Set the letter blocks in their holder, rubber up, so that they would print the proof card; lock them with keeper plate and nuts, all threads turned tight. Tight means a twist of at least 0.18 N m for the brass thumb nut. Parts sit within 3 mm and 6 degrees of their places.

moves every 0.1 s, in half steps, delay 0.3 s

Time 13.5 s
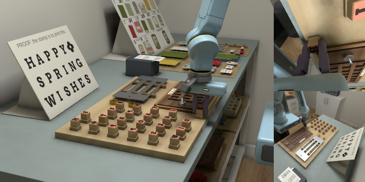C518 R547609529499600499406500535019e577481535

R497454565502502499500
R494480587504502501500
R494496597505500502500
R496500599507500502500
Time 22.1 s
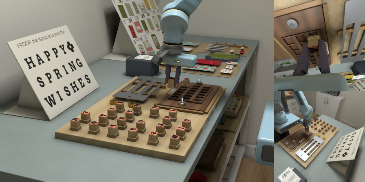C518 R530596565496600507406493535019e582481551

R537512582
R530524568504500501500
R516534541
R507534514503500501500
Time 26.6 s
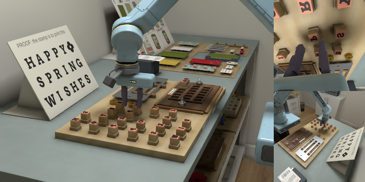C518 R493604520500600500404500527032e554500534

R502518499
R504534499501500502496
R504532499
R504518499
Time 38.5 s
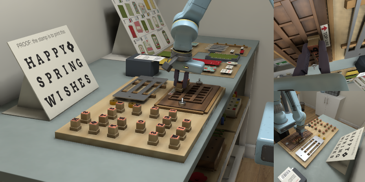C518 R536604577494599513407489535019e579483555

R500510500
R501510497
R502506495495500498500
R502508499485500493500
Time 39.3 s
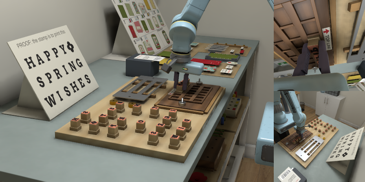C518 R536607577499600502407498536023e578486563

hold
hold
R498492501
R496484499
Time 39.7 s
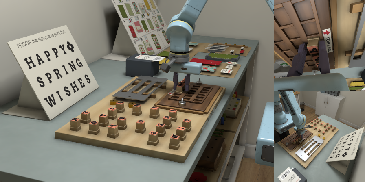C518 R536607576499600500407499535027e579487565

R488474489e513490495
R474470475500500500505
R454478453
R436492431
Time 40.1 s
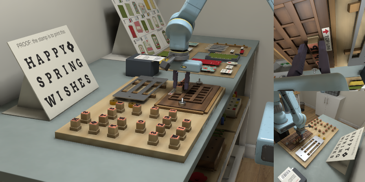C518 R534603575499600500407499536027e580485564

R427500424
R429500423
R428500421500498500500
R428500421
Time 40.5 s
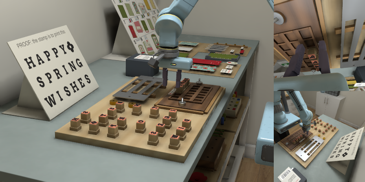C518 R522601562499600500407499536032e574487557

R427500424e455528467
R427500424
R427502424
R428500421
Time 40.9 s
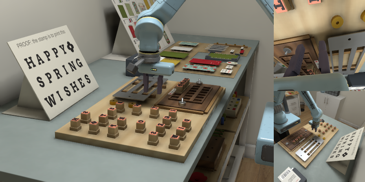C518 R506601545500600500406500535032e564492548

R429500423
R429500423500498500500
R433502428
R439504434e461548467
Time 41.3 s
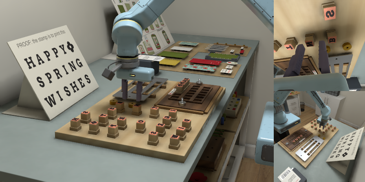C518 R488601526500600500406500535032e554500538

R453512451
R470520468
R486514484
hold
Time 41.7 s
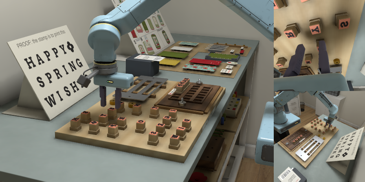C518 R477602514500600500406500534032e546510531

hold
hold
R501516502
R503532501498498501496
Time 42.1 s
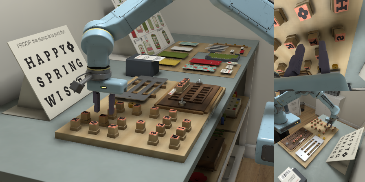C518 R475604512500600500406500534032e544512529

R504532501
R504518499
R504508499
hold
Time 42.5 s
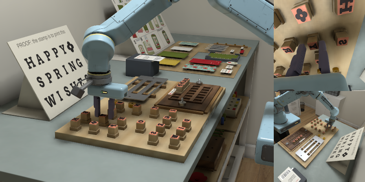C518 R476609512500600500406500533028e543514530

R500500500
R500500500500500500488
R500500500
hold
hold
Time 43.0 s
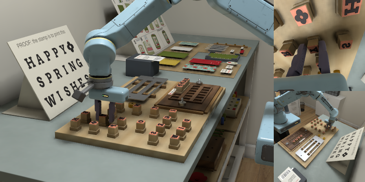C518 R476610512500600500406500533028e543515530

hold
hold
R500478500500500500496
R503452501
R515436514
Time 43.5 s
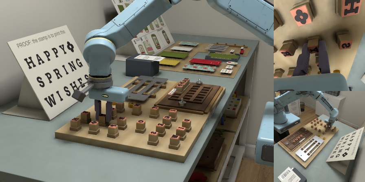C518 R476610512500600500406500533019e543515530

R532440531
R550460552502500499500
R564482567503500501500
R569496571505502502500
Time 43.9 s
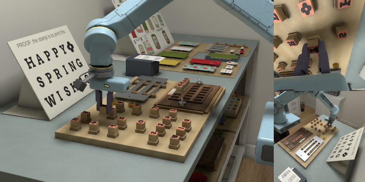C518 R479600514499600500406500533019e549506532

R572500572e549456536
R573500570504500501500e547460537
R572500574505500502500
R572498572505502502500
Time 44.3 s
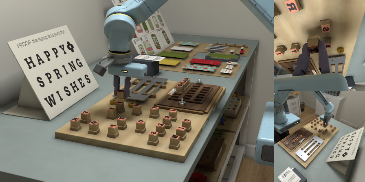C518 R495596530498600502406497534019e560495539

R571500570504502501500
R571500571506502500500
R572500572507500502500
R569500571505500502500
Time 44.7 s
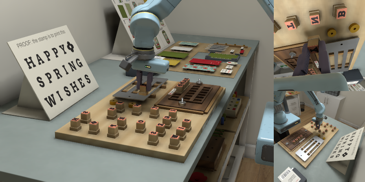C518 R508596544496600505406495534019e570487545

R569502571505502502500
R565512564
R552524552504500501500
R530534532504500501500e493508515
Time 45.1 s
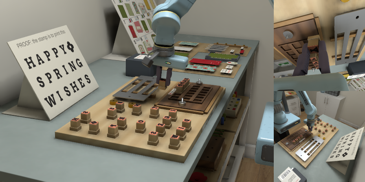C518 R524596560495599510407492535019e579482549

R510536511
R501524504
R500506500
hold
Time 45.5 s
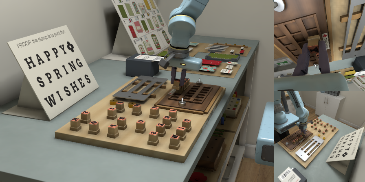C518 R533602569494599512407490535019e579483553

hold
R500506500
R500512500
R501510497
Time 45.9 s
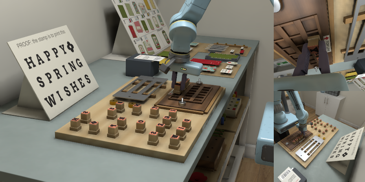C518 R533603570494599513407490535019e578483553

R502506495497502499500
R502508499485500495500
R499512503475500490510
R501510504480500492508
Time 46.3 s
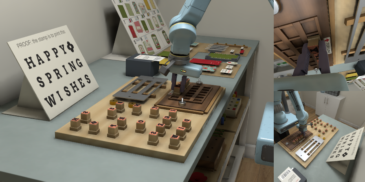C518 R533605569494599512407490535019e577484553

R500504500
hold
hold
hold
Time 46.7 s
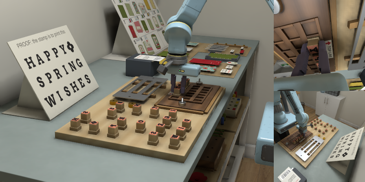C518 R533607570499600500406499535027e577487563

R498492501
R496484499
R488474491
R478470478
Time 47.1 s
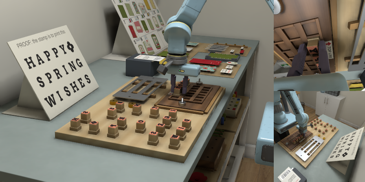C518 R533606570499600500406499535027e577487563

R458480453
R441492434500498500505
R434498426e459518468
R433500424500498500500e457520468
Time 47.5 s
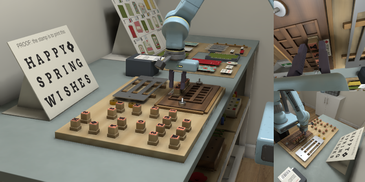C518 R528601564499600500407499536027e578485558

R431500424500496500500e456524465
R431500423e457526462
R433500424500498500500e457526462
R433500424500498500500e457528462
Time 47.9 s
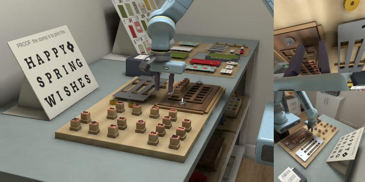C518 R513601548500600500406500533032e568489551

R434502426500496500500
R433500424
R433500424500496500500
R434500426
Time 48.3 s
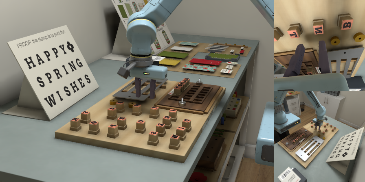C518 R499601531500600500405500532032e559496542

R431500424
R433500424501498502500
R438502431501496502500
R444506437e465556466
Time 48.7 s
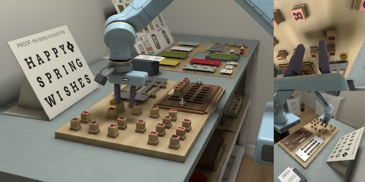C518 R486601516500600500405500530032e550505532

R458512451
R472518467
R486512484
hold
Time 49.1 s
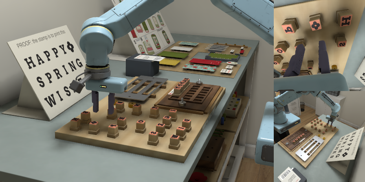C518 R473602501500600500404500528032e542517524

hold
hold
hold
R501518502498498501500
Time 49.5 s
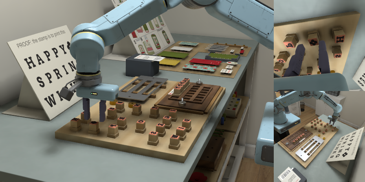C518 R470604498500600500404500528032e541519522

R503534501498498501496
R504532501
R504518499
R504508499
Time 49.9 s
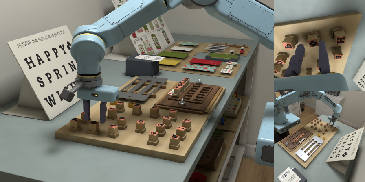C518 R471608498500600499404500528028e540520523

hold
hold
R500500500500500500488
hold
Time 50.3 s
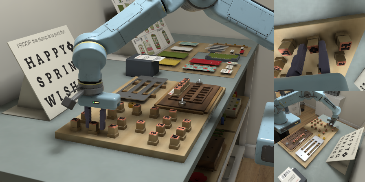C518 R471610498499600499404500528028e540521522

hold
hold
hold
hold
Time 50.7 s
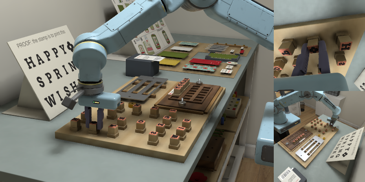C518 R471610498499600499404500528019e540521522

R500476500500500500496
R501450504
R517434519
R537438538
R556458559498500501500
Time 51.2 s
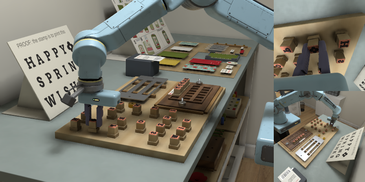C518 R471605498499600499404500528019e541518523

R568484574499502503500
R573498581499502503500e549440557
R574500580497502503500
R574500578497504503500
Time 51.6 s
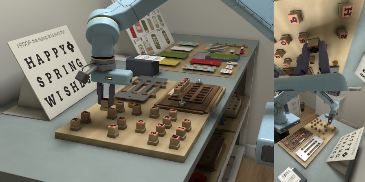C518 R482596511498600499404498528019e551503531

R574500578499504504500
R574500578499504504500
R574500580497504503500
R574500580497504503500
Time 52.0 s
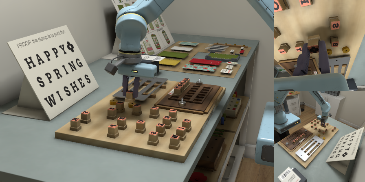C518 R499596528494600497405496530019e563492542

R574500578498502505500e555472549
R574500580498502505500e558474550
R572502579497504503500e553480543
R564510569499504503500e541488539
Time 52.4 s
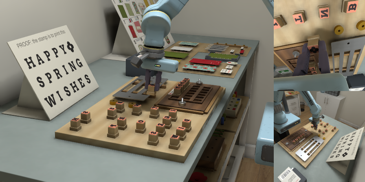C518 R515596545491599495406493533019e575485552

R554522557499502504500
R531534536499502503500
R513538514
R503526503500502500500
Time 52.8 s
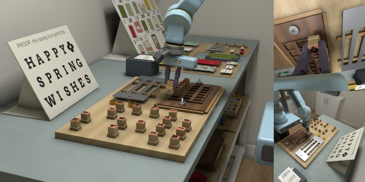C518 R530599562487599494407490535019e584482561

hold
hold
hold
R499506503
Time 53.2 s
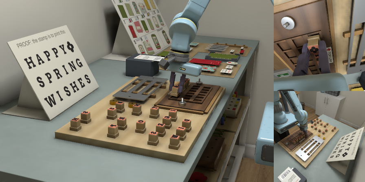C518 R531603563487599494407490536019e582484563

R499510503
R501510504499500498500
R503506503501500496500
R501508502505500485500
R498512501510500475510
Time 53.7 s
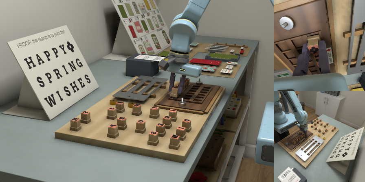C518 R531605563487599494407490536019e581485564

R497508499509500482508
hold
hold
hold
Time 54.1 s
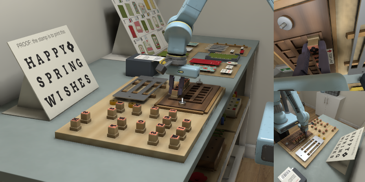C518 R531607563499600498407499536026e575487559

hold
hold
R498494501
R494486500
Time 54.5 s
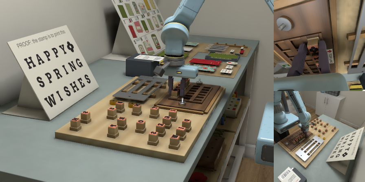C518 R531607563500600499407500536027e575487559

R485476493
R472470480500500500505
R451478462502502499500
R429492448
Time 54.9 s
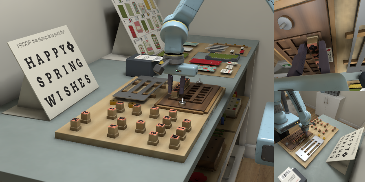C518 R529604563500600499407500536027e576486558

R417500438500502500500
R419500437500502500500
R419500439500504500500e453532474
R418500440
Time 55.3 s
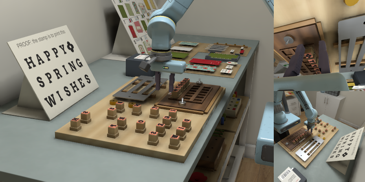C518 R513601550500600500407500537032e569489551

R418500440501502502500
R419500437501502502500
R424502440
R432506450500502500500
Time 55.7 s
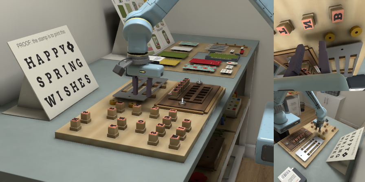C518 R495601537500600500408500539032e559496545

R448512461
R465518474
R483512489
R494504496
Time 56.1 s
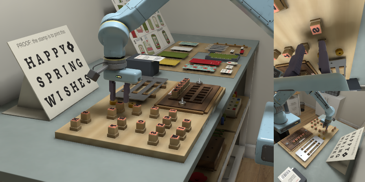C518 R483602527501600500409501541032e550505537

hold
hold
R500518500
R502532499501498502496
R504532499
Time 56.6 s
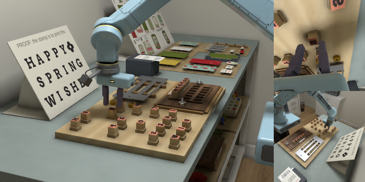C518 R481604526500600500409500541032e548508536

R504518499
hold
R500504500
R502500499500500500488
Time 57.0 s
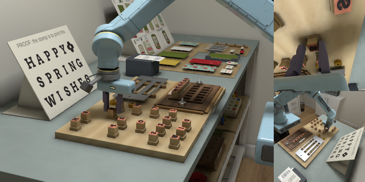C518 R481610525499600500408499540028e546510536

hold
R500500500
hold
hold
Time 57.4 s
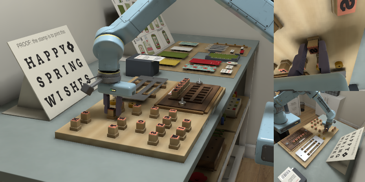C518 R481610525499600500408499540020e546510536

R500500500499500498496
hold
hold
R500476500e510488509
R503450503
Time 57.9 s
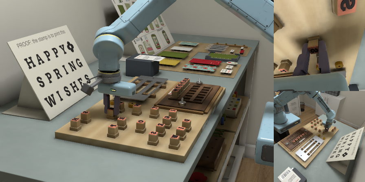C518 R481610525500600500408500540019e546510536

R519434517
R535436532
R557458554501500502500
R572486568
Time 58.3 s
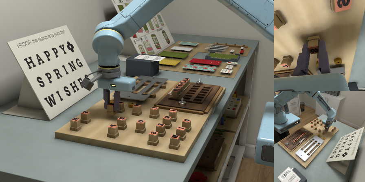C518 R483601527500600500408500540019e550505538

R576498573503500501500
R577500575504498501500
R576500573504498501500
R577500575504500501500e552468533
